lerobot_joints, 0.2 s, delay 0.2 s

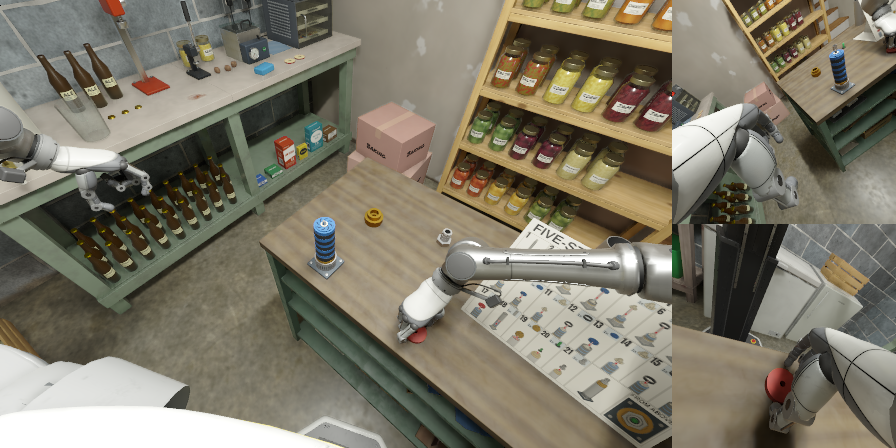R joints 66 43 -96 108 107 -49 -71, 423 -91 15, -6 -7 -100, -69 72 0, 41, tips 13 12 130, 16 90 131, 7 47 80, -11 44 71. L joints -31 85 27 107 109 -57 -30, 434 600 252, -4 -6 -100, -86 50 0, 37, tips 13 -14 128, 16 -88 129, 7 -47 80, -11 -43 71. Torso joints 873. Base. Camera 129 25 708, 62 18 -76, 28 -96 0
{"right_j1.pos": 66.1, "right_j2.pos": 42.9, "right_j3.pos": -96.4, "right_j4.pos": 107.6, "right_j5.pos": 106.9, "right_j6.pos": -49.1, "right_j7.pos": -70.9, "right_grip.pos": 39, "right_thumb_x.pos": 12.6, "right_thumb_y.pos": 11.9, "right_thumb_z.pos": 129.7, "right_index_x.pos": 16.4, "right_index_y.pos": 90.0, "right_index_z.pos": 131.0, "right_middle_x.pos": 7.1, "right_middle_y.pos": 47.2, "right_middle_z.pos": 80.3, "right_ring_x.pos": -10.6, "right_ring_y.pos": 43.5, "right_ring_z.pos": 71.1, "left_j1.pos": -30.9, "left_j2.pos": 85.1, "left_j3.pos": 27.3, "left_j4.pos": 106.8, "left_j5.pos": 108.5, "left_j6.pos": -57.1, "left_j7.pos": -29.6, "left_grip.pos": 36, "left_thumb_x.pos": 13.2, "left_thumb_y.pos": -13.9, "left_thumb_z.pos": 127.5, "left_index_x.pos": 16.1, "left_index_y.pos": -87.9, "left_index_z.pos": 129.0, "left_middle_x.pos": 7.0, "left_middle_y.pos": -46.8, "left_middle_z.pos": 79.8, "left_ring_x.pos": -10.6, "left_ring_y.pos": -43.3, "left_ring_z.pos": 71.3, "t1.pos": 873.4, "forward.pos": 0.0, "left.pos": 0.0, "turn_left.pos": 0.0}

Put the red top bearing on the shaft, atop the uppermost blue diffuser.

{"right_j1.pos": 65.2, "right_j2.pos": 42.1, "right_j3.pos": -96.4, "right_j4.pos": 106.2, "right_j5.pos": 106.7, "right_j6.pos": -49.2, "right_j7.pos": -71.8, "right_grip.pos": 30, "right_thumb_x.pos": 14.0, "right_thumb_y.pos": 17.8, "right_thumb_z.pos": 123.5, "right_index_x.pos": 16.4, "right_index_y.pos": 82.2, "right_index_z.pos": 123.6, "right_middle_x.pos": 7.1, "right_middle_y.pos": 47.2, "right_middle_z.pos": 80.4, "right_ring_x.pos": -10.6, "right_ring_y.pos": 43.1, "right_ring_z.pos": 70.5, "left_j1.pos": -30.9, "left_j2.pos": 85.1, "left_j3.pos": 27.3, "left_j4.pos": 106.8, "left_j5.pos": 108.5, "left_j6.pos": -57.1, "left_j7.pos": -29.6, "left_grip.pos": 36, "left_thumb_x.pos": 13.1, "left_thumb_y.pos": -13.8, "left_thumb_z.pos": 127.5, "left_index_x.pos": 16.2, "left_index_y.pos": -87.9, "left_index_z.pos": 129.1, "left_middle_x.pos": 7.0, "left_middle_y.pos": -46.6, "left_middle_z.pos": 79.7, "left_ring_x.pos": -10.6, "left_ring_y.pos": -43.6, "left_ring_z.pos": 70.5, "t1.pos": 873.5, "forward.pos": 0.0, "left.pos": 0.0, "turn_left.pos": 0.0}
